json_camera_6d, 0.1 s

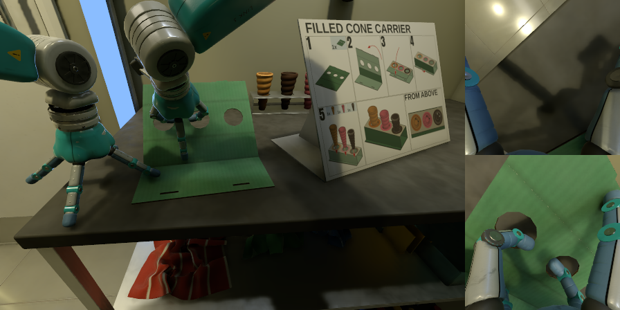R -115 -79 459, -11 30 95, 99 -10 14, 29, tips 0 -22 112, 89 0 114, 0 20 112, -90 0 114. L -255 58 384, -8 85 53, -17 -53 83, 126, tips 0 105 99, 104 0 100, 0 -104 100, -106 0 98. Base. Head -30 32. Camera 244, 0 -85 -52
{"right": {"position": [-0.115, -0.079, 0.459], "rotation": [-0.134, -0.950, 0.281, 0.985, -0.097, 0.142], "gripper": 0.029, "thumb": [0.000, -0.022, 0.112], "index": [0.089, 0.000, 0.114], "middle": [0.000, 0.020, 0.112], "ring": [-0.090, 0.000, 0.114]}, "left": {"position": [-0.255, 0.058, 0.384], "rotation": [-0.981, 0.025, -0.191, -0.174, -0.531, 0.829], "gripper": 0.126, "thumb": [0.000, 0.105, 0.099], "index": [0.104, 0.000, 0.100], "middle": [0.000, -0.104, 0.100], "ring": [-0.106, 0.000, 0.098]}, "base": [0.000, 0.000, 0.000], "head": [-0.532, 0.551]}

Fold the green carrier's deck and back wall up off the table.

{"right": {"position": [-0.116, -0.074, 0.474], "rotation": [-0.145, -0.903, 0.404, 0.985, -0.093, 0.145], "gripper": 0.014, "thumb": [0.000, -0.016, 0.108], "index": [0.086, 0.000, 0.116], "middle": [0.000, 0.011, 0.106], "ring": [-0.088, 0.000, 0.116]}, "left": {"position": [-0.259, 0.074, 0.388], "rotation": [-0.969, -0.062, -0.241, -0.176, -0.517, 0.838], "gripper": 0.126, "thumb": [0.000, 0.105, 0.099], "index": [0.106, 0.000, 0.099], "middle": [0.000, -0.106, 0.099], "ring": [-0.100, 0.000, 0.105]}, "base": [0.000, 0.000, 0.001], "head": [-0.530, 0.550]}
